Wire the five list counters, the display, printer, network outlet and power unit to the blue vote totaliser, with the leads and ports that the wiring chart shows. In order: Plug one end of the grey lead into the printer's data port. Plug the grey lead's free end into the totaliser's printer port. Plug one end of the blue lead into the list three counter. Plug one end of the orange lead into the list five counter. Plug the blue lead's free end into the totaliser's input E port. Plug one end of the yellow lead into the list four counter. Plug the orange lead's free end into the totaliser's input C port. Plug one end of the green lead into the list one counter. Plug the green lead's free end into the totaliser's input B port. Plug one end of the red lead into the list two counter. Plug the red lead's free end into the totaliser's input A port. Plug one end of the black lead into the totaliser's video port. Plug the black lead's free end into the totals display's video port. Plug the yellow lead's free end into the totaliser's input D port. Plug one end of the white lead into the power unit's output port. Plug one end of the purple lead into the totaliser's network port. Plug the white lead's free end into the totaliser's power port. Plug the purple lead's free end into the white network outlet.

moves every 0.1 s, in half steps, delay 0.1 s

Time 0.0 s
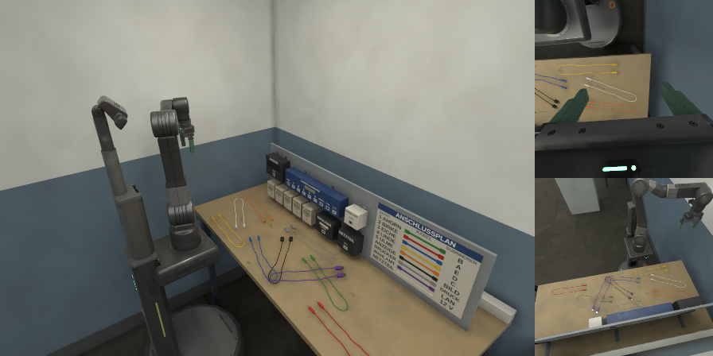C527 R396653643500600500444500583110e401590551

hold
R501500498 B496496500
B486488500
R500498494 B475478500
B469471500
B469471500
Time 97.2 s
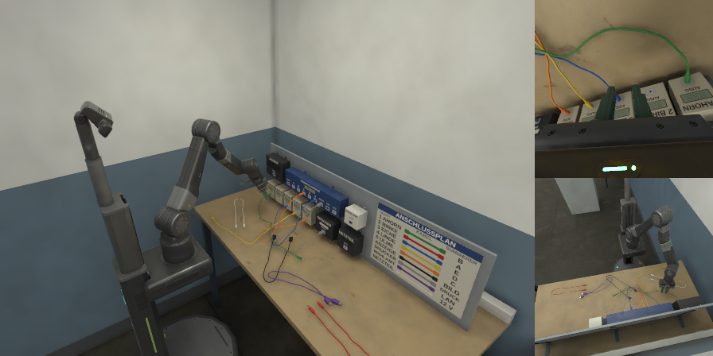C527 R499733641537593509478499598024e431610592

R515480386498528499500
R520484385498528499500
R525490387500530500500
R530496387500532500500
R537500390498532499500
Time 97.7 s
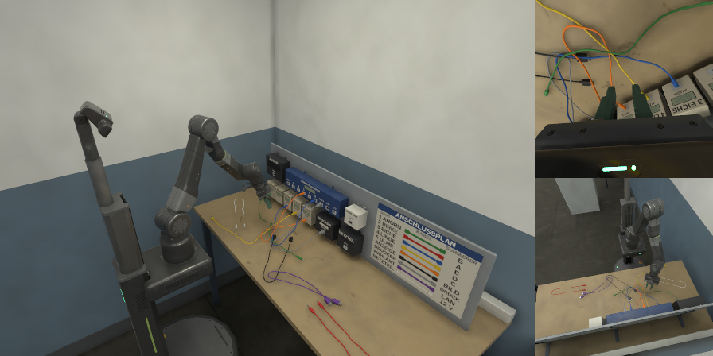C527 R504729609538593499506499600024e433604578

R546508395497530501500
R551514398499532502500
R555518399500532500500
R557518400499532497500
R556518402499532497500
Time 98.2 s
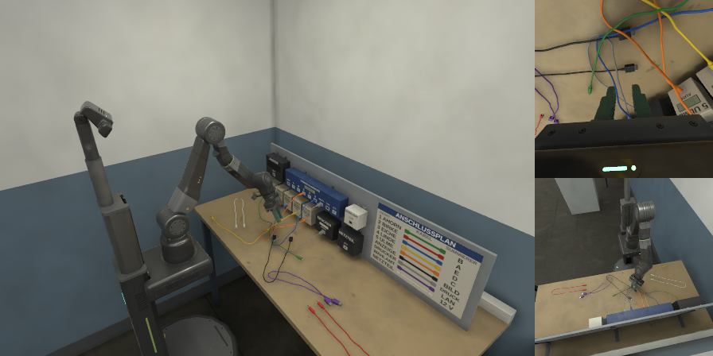C527 R516732583535593488533499594024e442606571

R556522402498532499500
R558524402498530499500
R552532411500528500500
R545546423500526500500
R532550446498518499500
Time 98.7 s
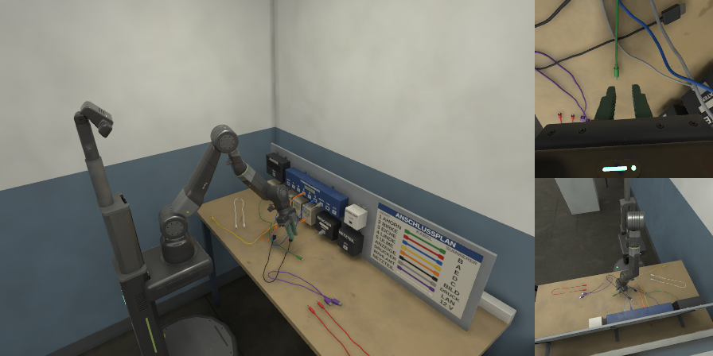C527 R531739556530593479559500581024e457613563

R515544474499508497500
R503528493
R497512501
hold
R497498501500500500500
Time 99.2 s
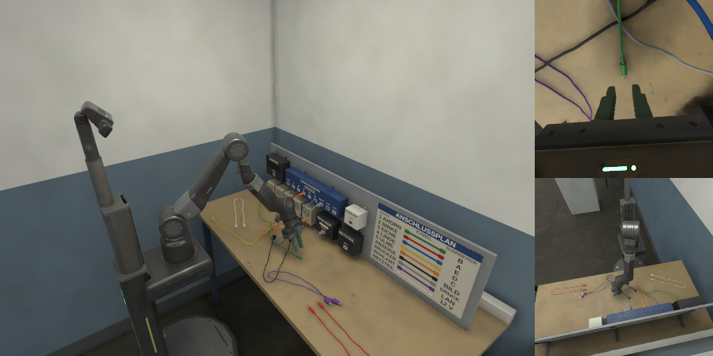C527 R536749548528593476566500575024e466620561

hold
hold
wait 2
R497498503
hold
hold
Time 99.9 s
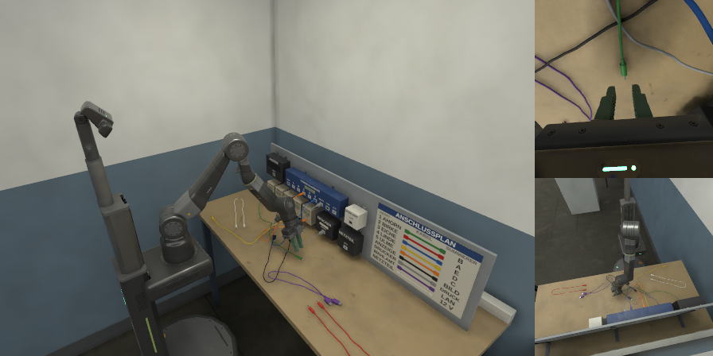C527 R536749549528593476566500575024e466620561

hold
R498516499
R500534500
R500546500
R500546500500498500500
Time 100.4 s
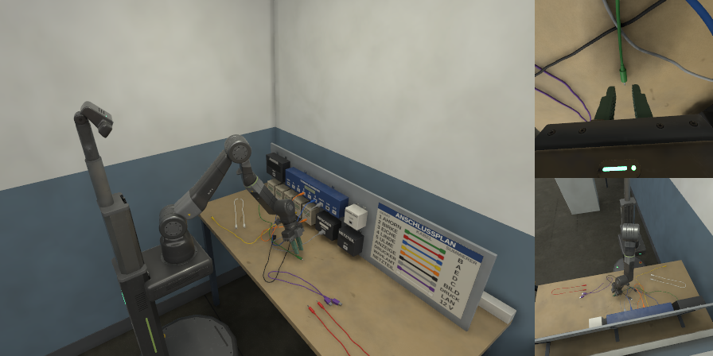C527 R536756549528593476566500575024e470624562

R496540499
R498530499
R498514499
hold
hold
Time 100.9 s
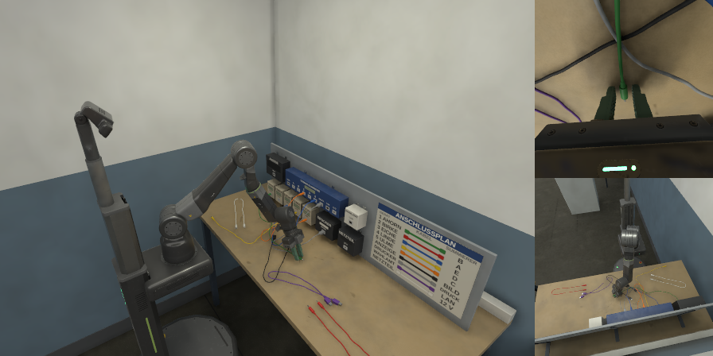C527 R536763549528593476565500576024e475629562

hold
R497500501500500500476
hold
R498498499
hold
hold
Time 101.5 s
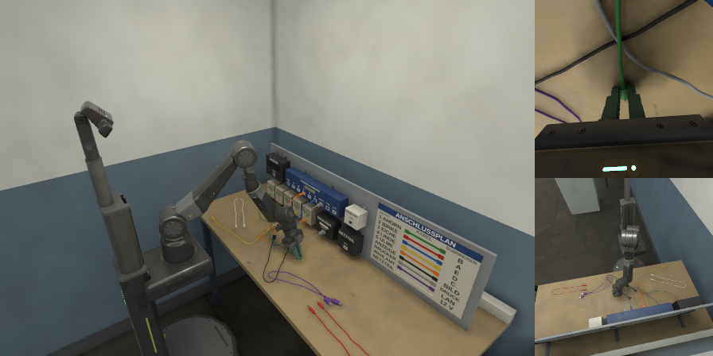C527 R536763549528593476565500576010e475629562

hold
R497496501
R497478501
R497456501
R496428500500498500500
R494406504498496499500
R489392511498488499500
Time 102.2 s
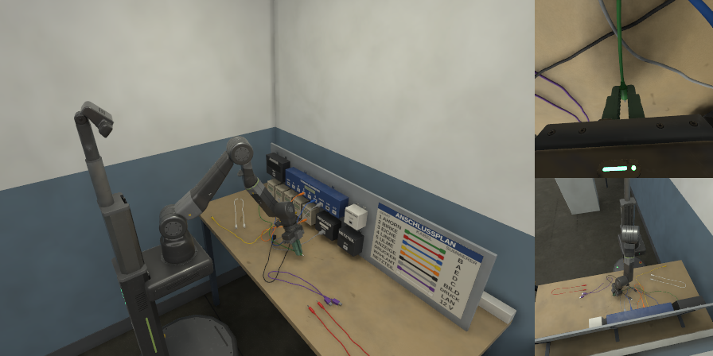C527 R536754549529593476565500576010e469623561

R482388519500480500500
R475394525499472502500
R471404529499466502500
R472412534500464500500
R474418539500464500500
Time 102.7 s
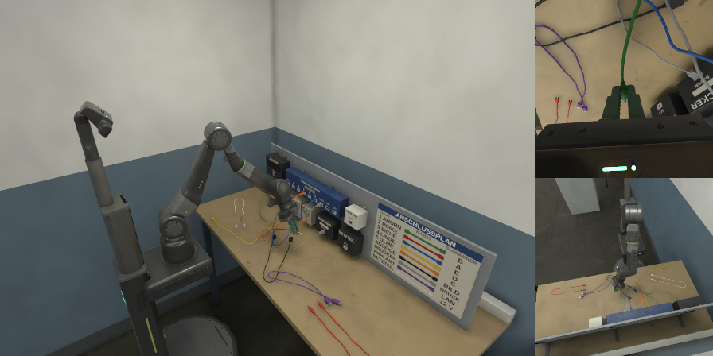C527 R531725554533593482547500588010e447605558

R476428544500462500500
R479438552500462500500
R483450560500464500500
R485460570500464500500
R488472579502462501500
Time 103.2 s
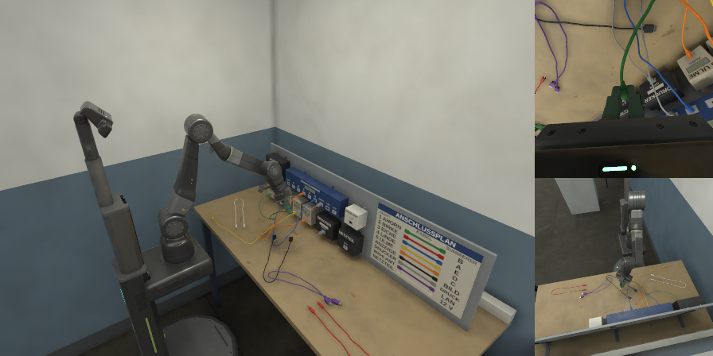C527 R525706568538592495513500599010e431597556

R494482586502462501500
R496490591500464500500
R497496595500464500500
R498498598501464498500
R499498596503464499500
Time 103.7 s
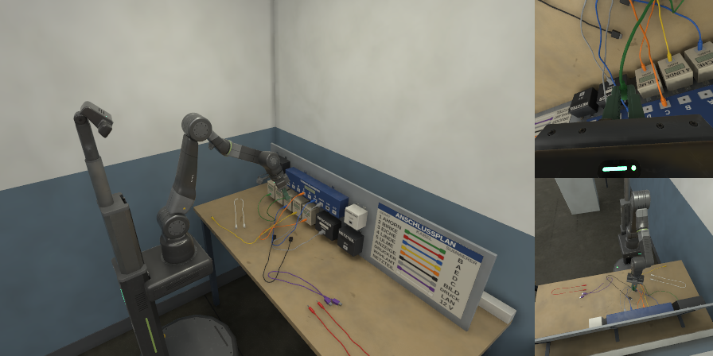C527 R524702592537593508477501597010e429598562

R501502595502464501500
R505510592502466501500
R517530576500476500500
R528544554501486498500
R528542533
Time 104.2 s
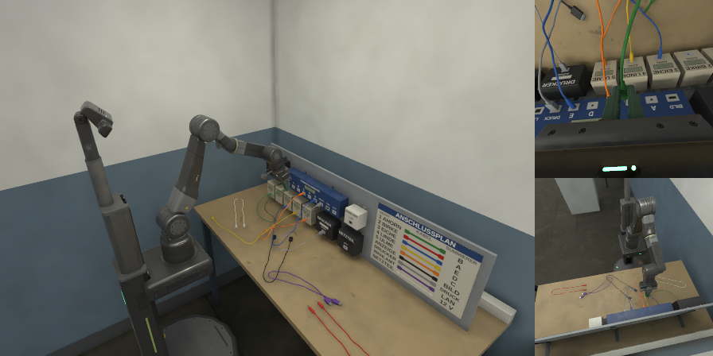C527 R527705618533593519449501586010e436603572

R520532514
R509516504
hold
hold
hold
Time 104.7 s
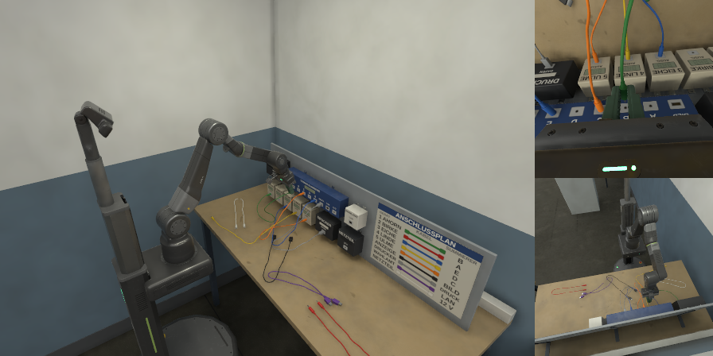C527 R532713623533592520446500584010e442608577

hold
hold
R499498497
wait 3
R507498505499498502500
R515498510
R519500512
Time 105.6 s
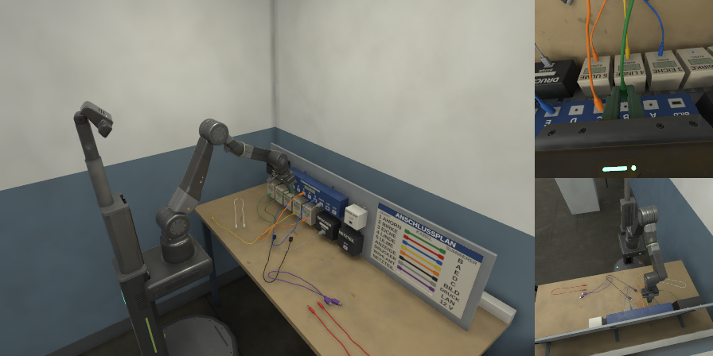C527 R533712623532593520446500584010e443609578

R519500512
R517498511502500501500
R515498510
R517498511
R519498512
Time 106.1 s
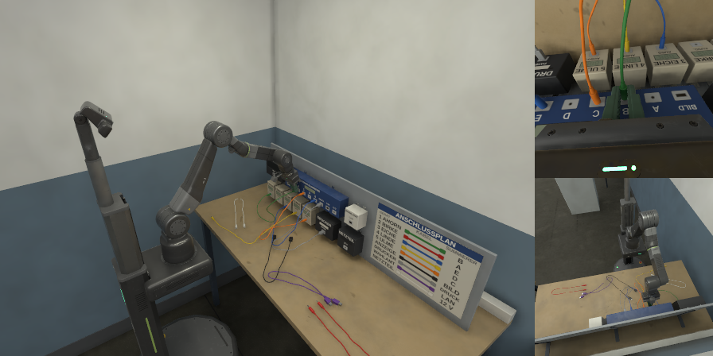C527 R538713626530593520446499584010e447612580

R515498510
hold
hold
R502498501
R497498497
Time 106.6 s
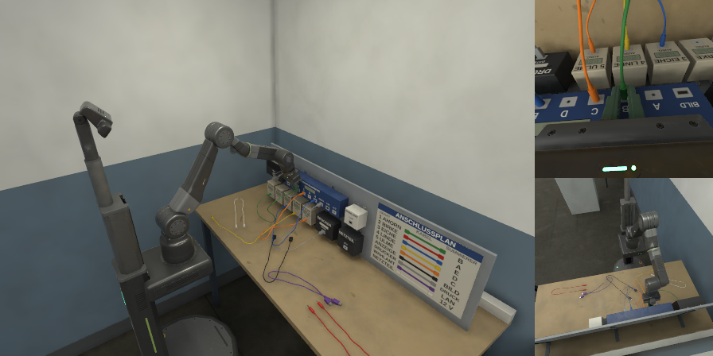C527 R539713627530593520446499584010e448613581

R495498496
hold
hold
R494496498500500500514
hold
hold
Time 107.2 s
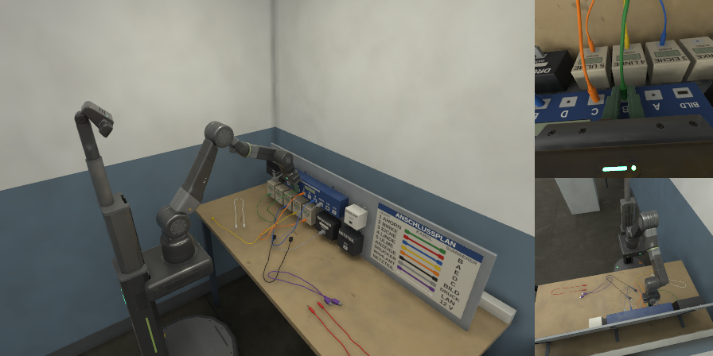C527 R539713627531593521446499584010e447612580

hold
hold
hold
R497490497
R488474491
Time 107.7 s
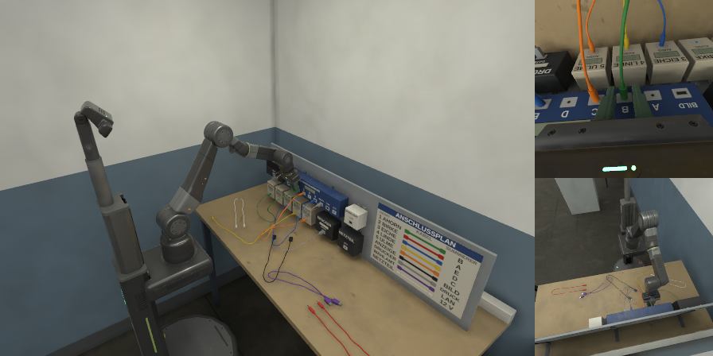C527 R539712627531593521446499584024e447612580

R478460474500498500500
R468454451500492500500
R474470425500484500500
R491504404500476500500
R503528394499470502500
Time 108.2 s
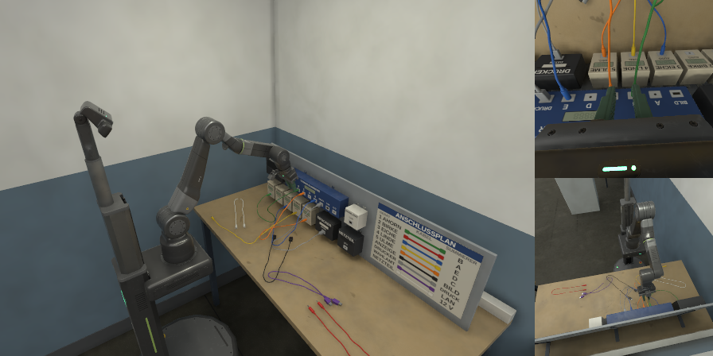C527 R533704614530592524438499579024e440605572

R507534391499468502500
R507532391500470500500
R504532392498470499500
R506532393498468499500
R506534393500468500500
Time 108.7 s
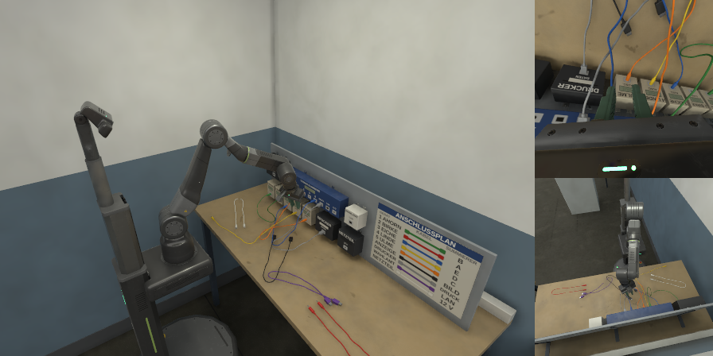C527 R534713584521593531418499557024e446604559

R506534393500468500500
R504532392500468500500
R506532393498468499500
R506532393498470499500
R505532394500470500500
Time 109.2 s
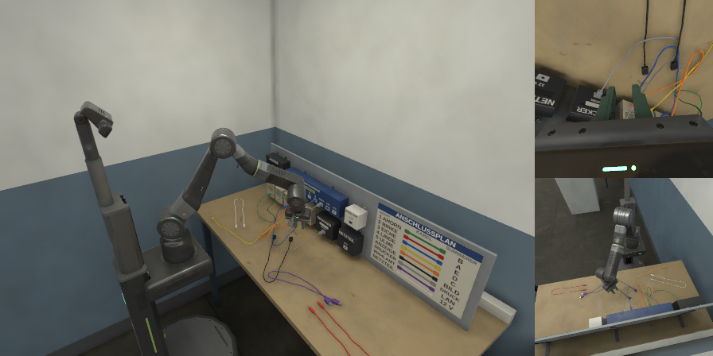C527 R536723554511593536405499530024e456610545

R503532394500468500500
R504534392498468499500
R506532393499470497500
R505532394501470498500
R503532394500468500500
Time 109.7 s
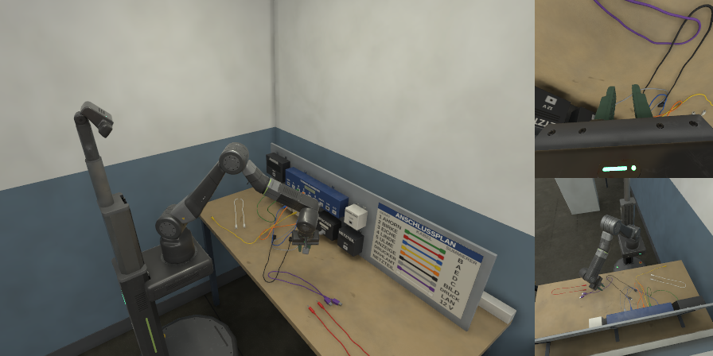C527 R538734520499592538400500497024e470622526

R503534394498468499500
R506534393498470499500
R506532393500470500500
R506532393500470500500
R504532398498470499500
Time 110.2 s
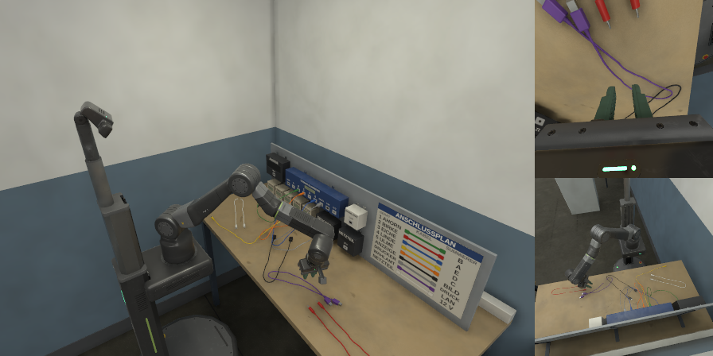C527 R539742493488592537405500470024e478635513

R503530405498472499500
R503524422500478500500
R502516445500484500500
R499508470498490499500
R497502490
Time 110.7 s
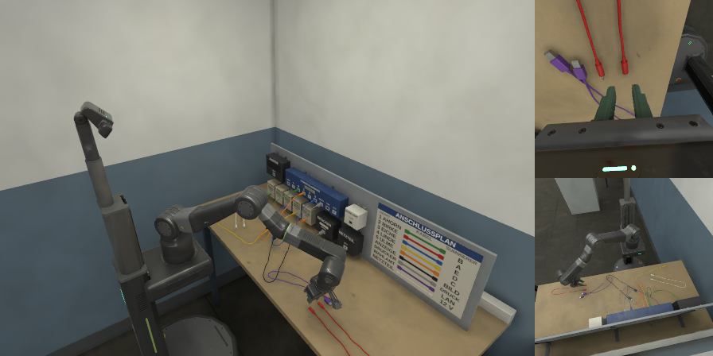C527 R540749472480592533413499450024e483652501

hold
hold
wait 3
R497498503
hold
hold
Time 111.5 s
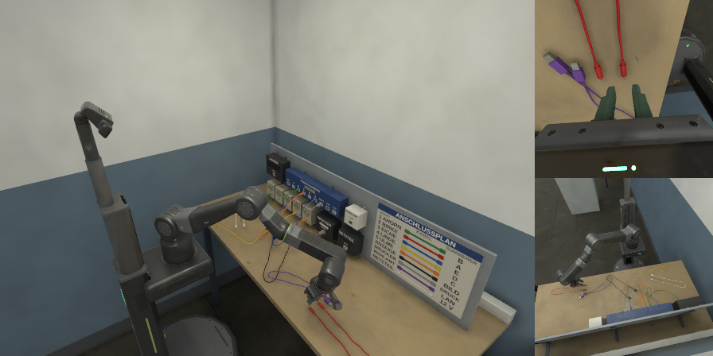C527 R540749471480593532414499450024e483652500

hold
R498514499501500498500
R496532499
R496544500
R496546500500502500500
R496540500
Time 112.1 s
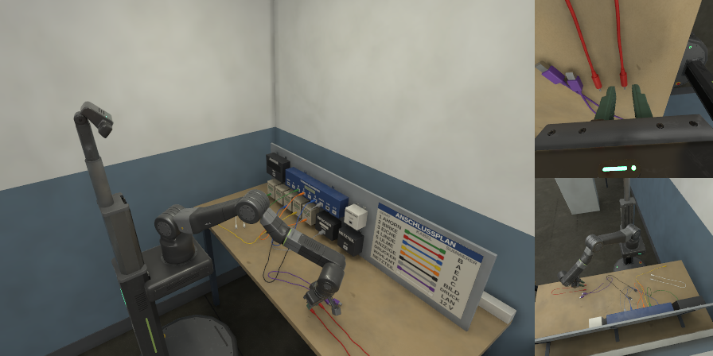C527 R540757471481593533413500450024e485655499

R497528501
R497514501
hold
hold
hold
R497498501501500498476
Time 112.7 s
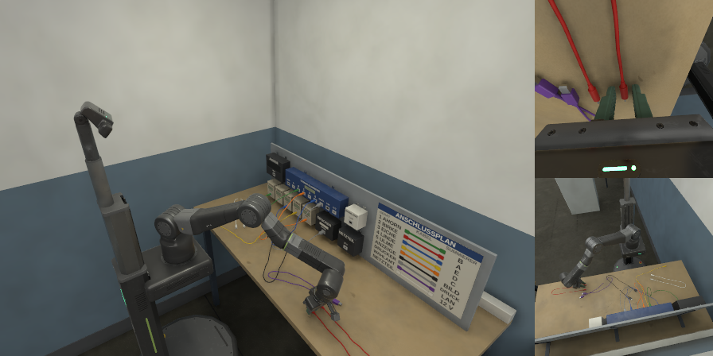C527 R540763471481593533413500450024e486659499

hold
hold
hold
hold
hold
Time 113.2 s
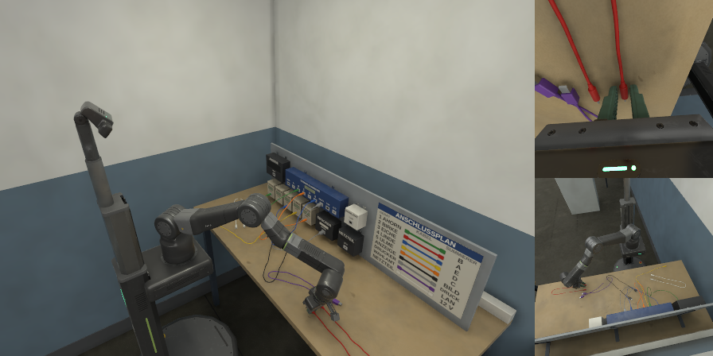C527 R540763471482593533413501450011e486659499

R498494499
R498478499
R497456501
R494428509500502500500
R490410520500504500500
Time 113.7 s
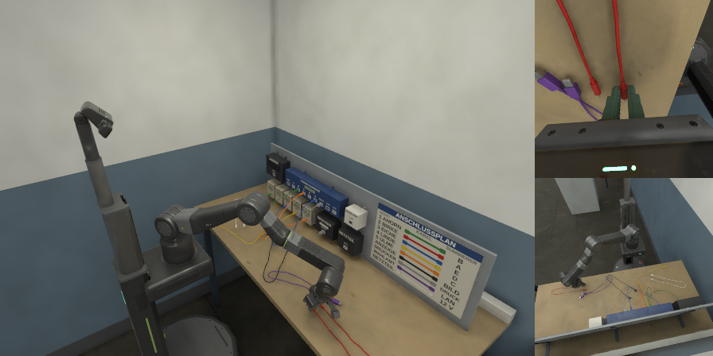C527 R540758471482593533413501450010e485656499

R482412547500510500500
R473430575499518502500
R464454597499524502500
R460474607500526500500
R461484609502528501500
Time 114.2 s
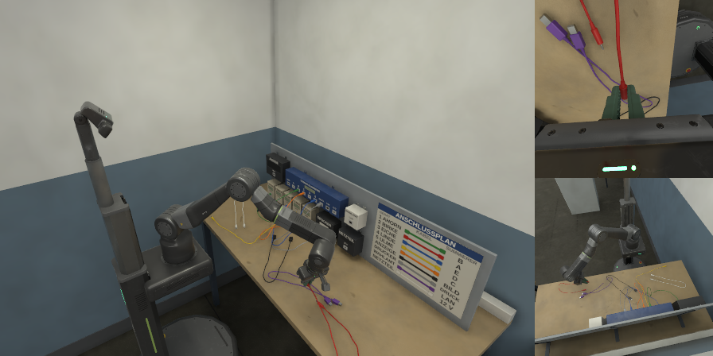C527 R535738487486593535407500463010e476634509

R461484609502528501500
R459484611500528500500
R459484611500528500500
R459484609500526500500
R461484609500526500500
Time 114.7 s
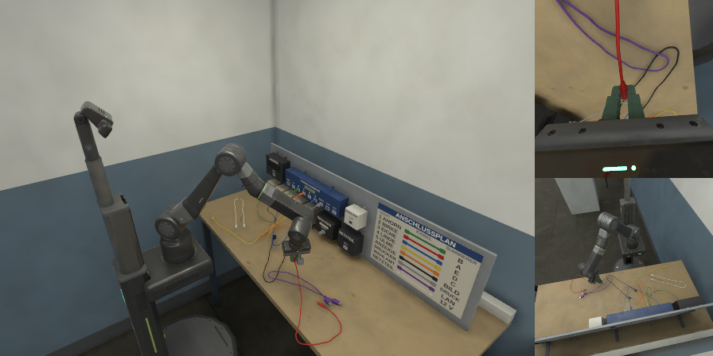C527 R524735518496593537401500489010e464617525

R460484611502528501500
R461486609502528501500
R461486609500526500500
R465484611500526500500
R469484612500526500500
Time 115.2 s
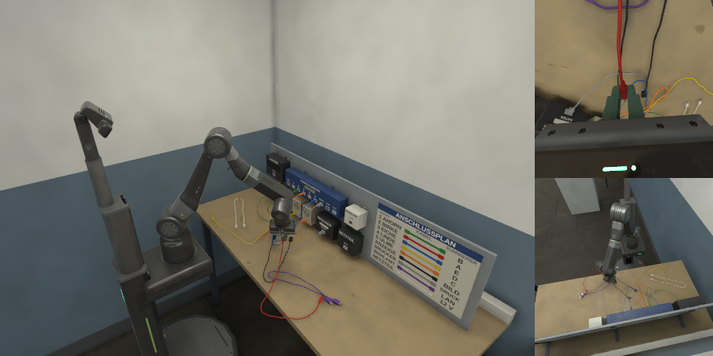C527 R515731549506593537401500515010e451606541

R473486612502526501500
R477486613503526499500
R479486614500526500500
R480486615500526500500
R481486613500524500500
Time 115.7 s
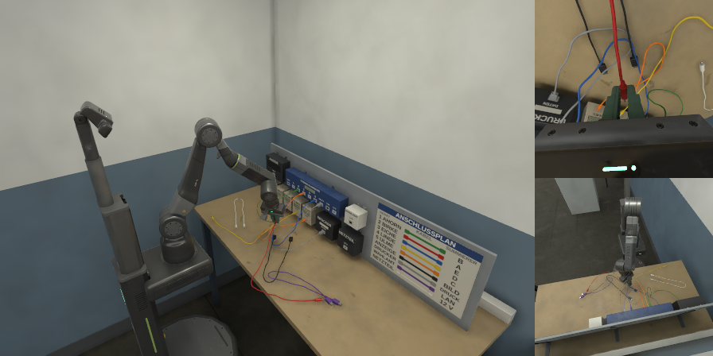C527 R509727581515593534408500540010e440601556

R481486613502524501500
R483486614503526499500
R483486614501526498500
R483486614500526500500
R483486614502526501500
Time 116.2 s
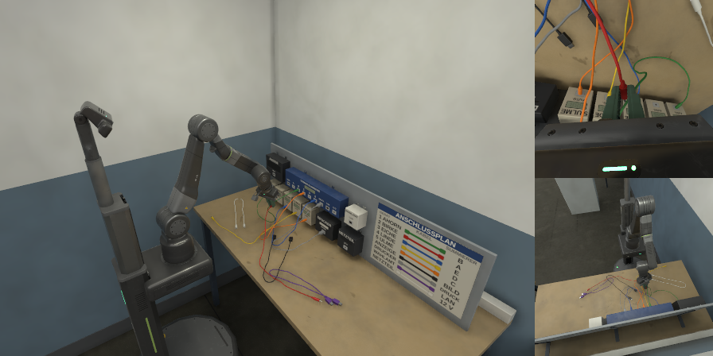C527 R505724616524593529422501563010e432602574

R481486613502526501500
R481488613502526501500
R482496611503526499500
R485518604503524499500
R486544589502522501500
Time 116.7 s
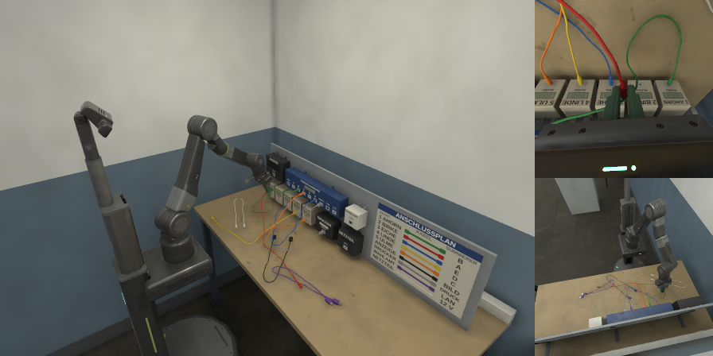C527 R501721645529593523438500578010e430607587

R497574557
R508592524
R521588513
R529574514500502500500
R527554513
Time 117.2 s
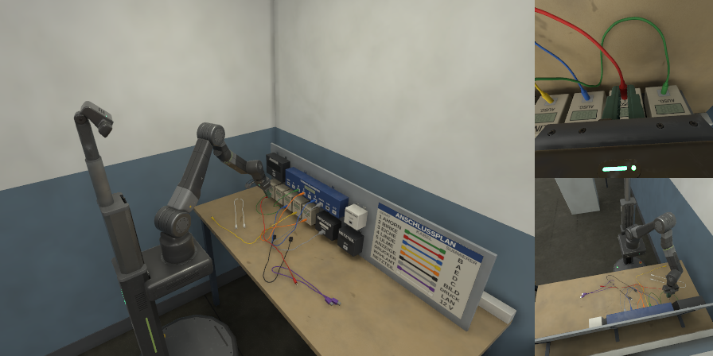C527 R503743661531593520446500584010e438624606

R522534511
R511514504
hold
hold
hold
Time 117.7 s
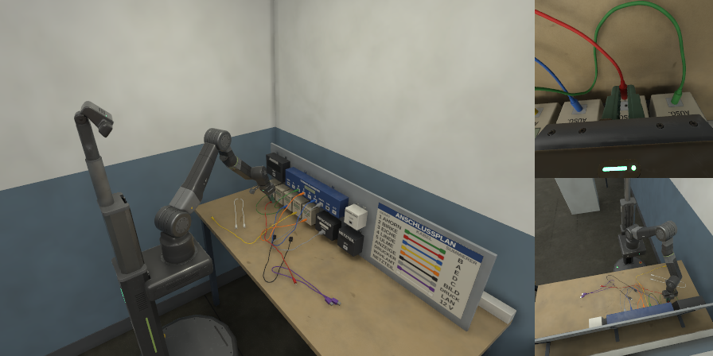C527 R507750663531593520447500585010e441629609

hold
R499500497
R500500496
hold
hold
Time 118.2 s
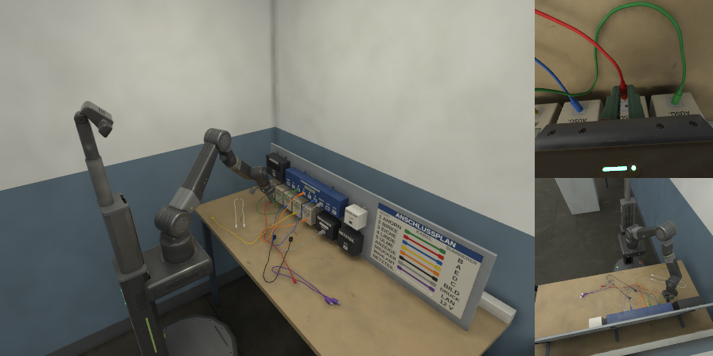C527 R507751663531593520447500585010e441629609

hold
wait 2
R507500505501498498500
R515500510
R519500512503500499500
R519500512
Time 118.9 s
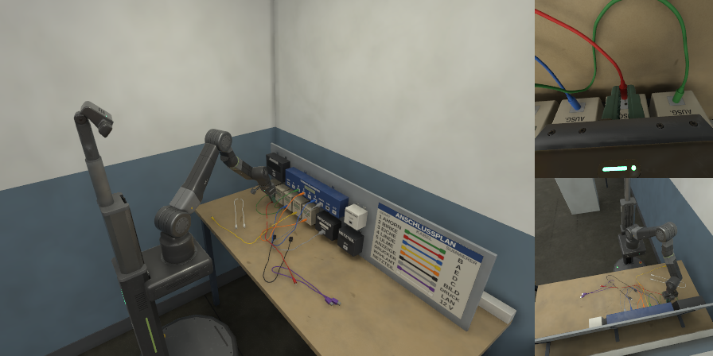C527 R509751664532593520446500584010e442630610

R517500511
R515498510
R519496512
R519496512
hold
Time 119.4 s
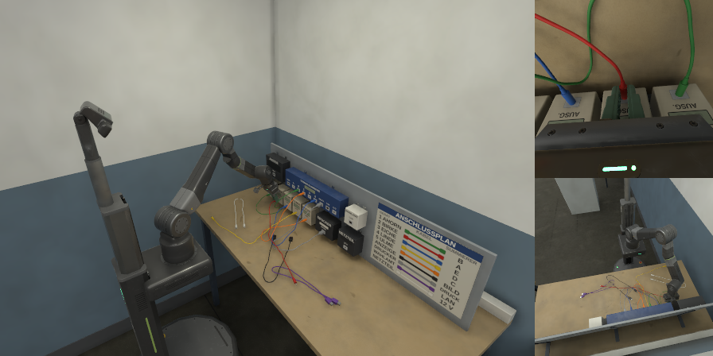C527 R513751667531593520446500584010e444633611

R510498506
hold
hold
R502496501
R497496497
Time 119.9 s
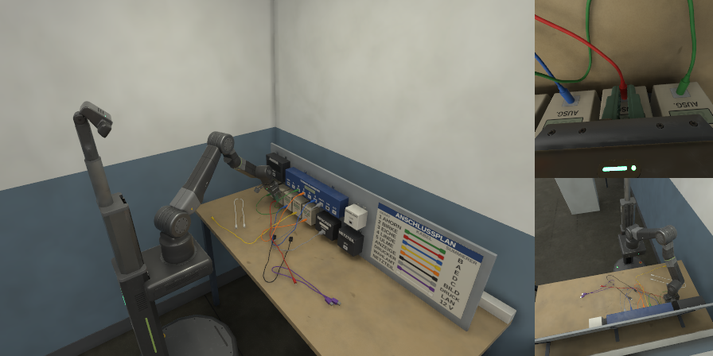C527 R514751667531593520446500584010e445634611

R495496496
hold
hold
R498496495500500500514
hold
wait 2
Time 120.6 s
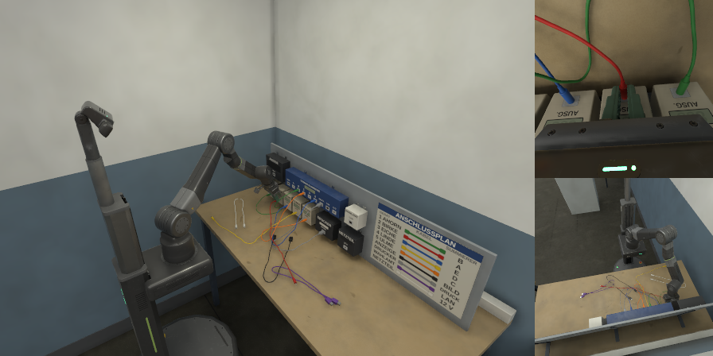C527 R514751667532592521446500584010e444633611

hold
hold
R495490496
R488474491
R478450485
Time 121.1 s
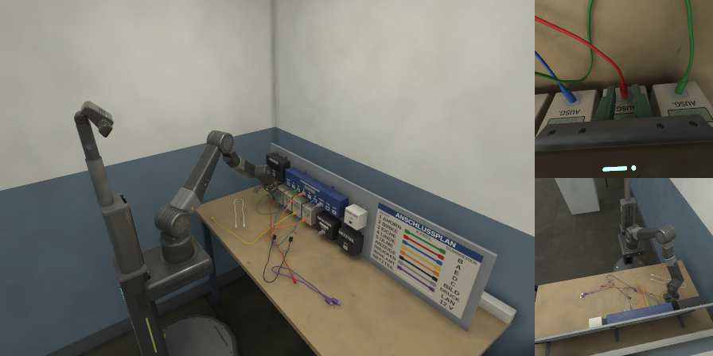C527 R513749667532592521446500584024e444632610

R468426477
R472406472500502500500
R484396470500506500500
R495410453500514500500
R499438420499524502500
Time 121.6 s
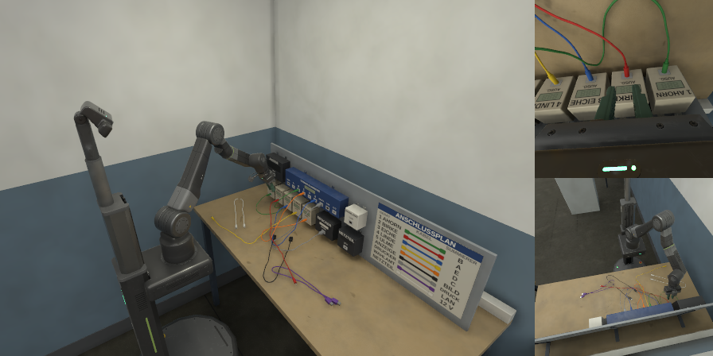C527 R507726660533592520449499586024e435617600

R500466397499532502500
R498486385500536500500
R498498385500538500500
R498502385500538500500
R498504385498536499500
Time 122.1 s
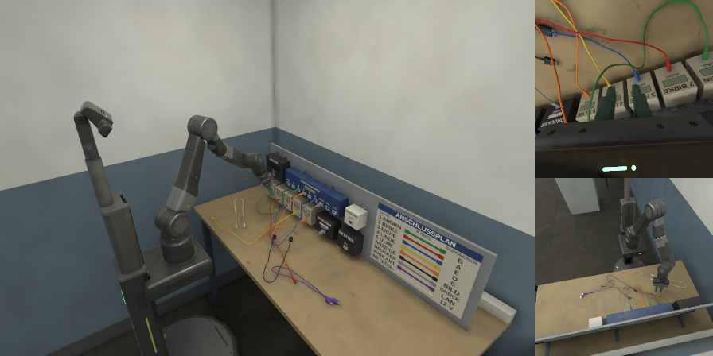C527 R506720631537592509479499598024e430606585

R497502387498536499500
R497502387499536502500
R498502385499536502500
R500504386500538500500
R501506389498538499500
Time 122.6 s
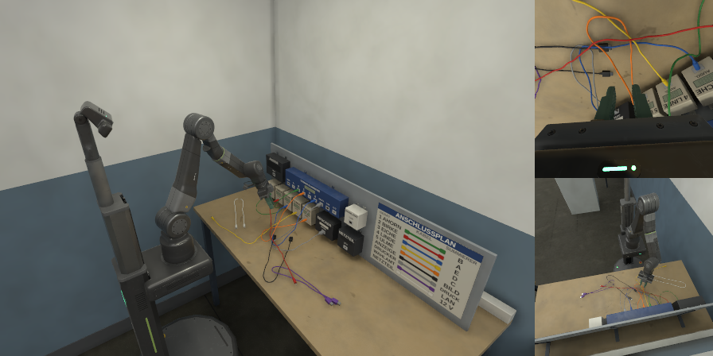C527 R505722599537593496514499599024e429600573

R504510392498536499500
R509516396500536500500
R515520401500536500500
R521526403498536499500
R524530406498536499500
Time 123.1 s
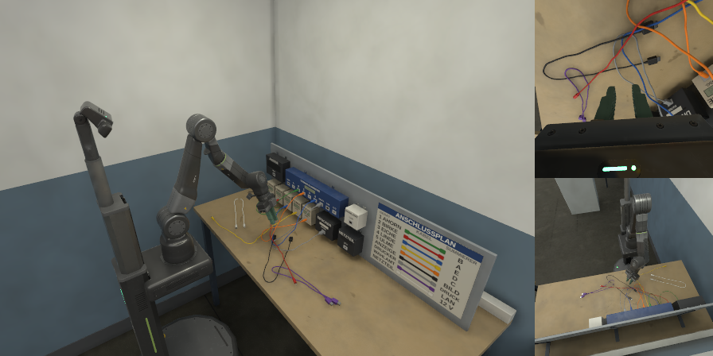C527 R508726570533593483547499588024e433600564

R530532408500538500500
R531534411500538500500
R531536411498536499500
R531536411498536499500
R531534411500536500500
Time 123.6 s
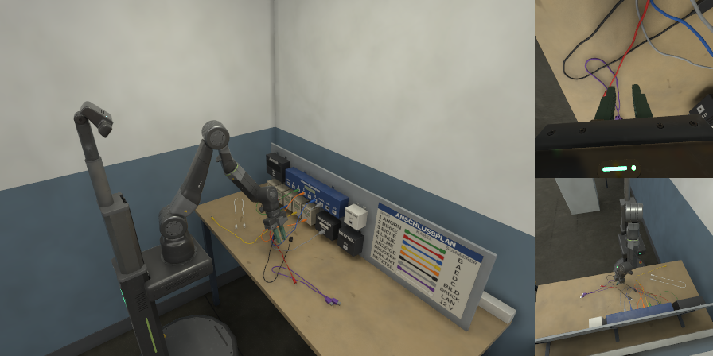C527 R516736545525593473575499566024e447605558

R531534411500536500500
R529534410498536499500
R527534414498534499500
R526532418500532500500
R522524433500528500500
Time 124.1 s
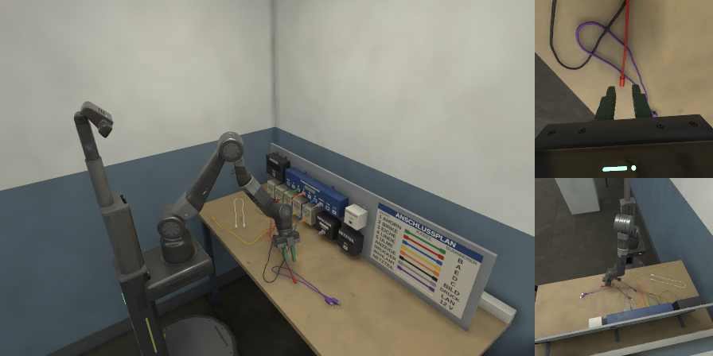C527 R524746520514593466593500537024e463615549

R514516454498520499500
R506508474498510499500
hold
hold
R499498502
